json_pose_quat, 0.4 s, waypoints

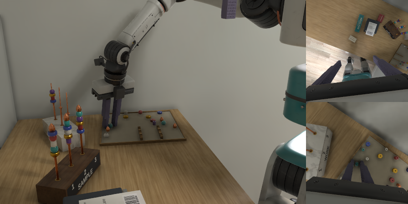R 258 -645 22, -2 -26 -96, -100 8 0, 24. L 369 -51 403, 0 0 -100, 0 -100 0, 128. Base. Camera 770 158 416, -63 -71 -32, -75 66 0
{"right": {"position": [0.258, -0.645, 0.022], "rotation": [0.098, 0.674, -0.727, 0.089], "gripper": 0.024}, "left": {"position": [0.369, -0.051, 0.403], "rotation": [0.001, 1.000, 0.001, 0.000], "gripper": 0.128}, "base": [0.000, 0.000, 0.000]}

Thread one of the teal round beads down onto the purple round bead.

{"right": {"gripper": 0.010}}
